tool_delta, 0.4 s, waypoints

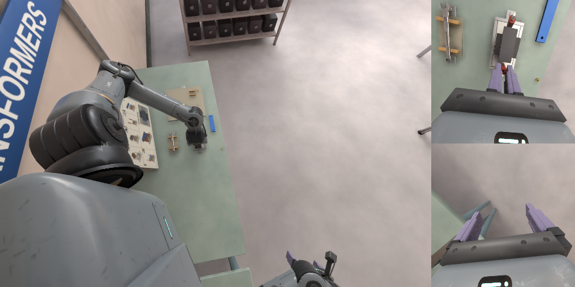R 341 780 -192, 9 97 21, 94 -1 -33, 94. L -95 836 336, -5 97 25, 99 1 17, 12. Base. Head 62 69. Camera 923, 0 93 36, 100 0 0

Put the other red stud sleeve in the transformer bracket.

R500500500 L495499519500500500497 B500500500 E499500
